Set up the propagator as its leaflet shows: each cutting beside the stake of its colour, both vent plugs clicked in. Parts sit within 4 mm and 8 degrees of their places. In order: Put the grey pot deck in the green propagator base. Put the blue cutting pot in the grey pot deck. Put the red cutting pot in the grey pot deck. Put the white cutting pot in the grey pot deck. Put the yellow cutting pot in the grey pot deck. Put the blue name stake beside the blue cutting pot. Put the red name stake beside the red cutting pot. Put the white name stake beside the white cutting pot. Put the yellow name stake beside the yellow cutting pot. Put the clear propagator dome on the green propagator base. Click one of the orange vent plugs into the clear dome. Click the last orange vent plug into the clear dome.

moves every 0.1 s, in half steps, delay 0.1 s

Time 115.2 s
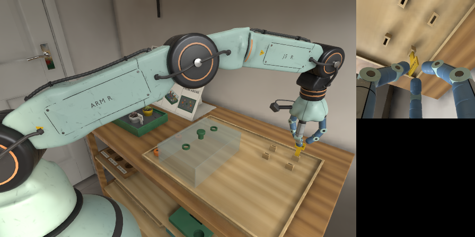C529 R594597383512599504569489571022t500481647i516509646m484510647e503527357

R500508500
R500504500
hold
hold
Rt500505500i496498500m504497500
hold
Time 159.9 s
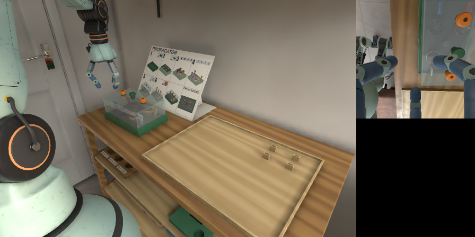C529 R431567441502600502595497532060t500462646i533519647m467519646e412469362

hold
hold
hold
hold
hold
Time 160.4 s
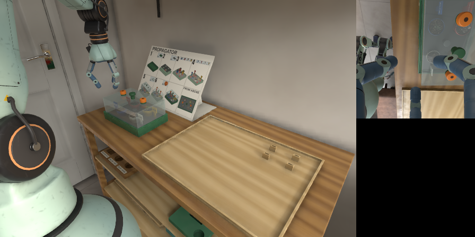C529 R431567441502600501595497532060t500462646i533519647m467519646e412470362

hold
hold
hold
hold
hold
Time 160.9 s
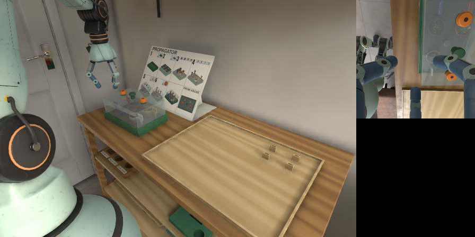C529 R431567441502600501595497532060t500462646i533519647m467519646e412470362

done
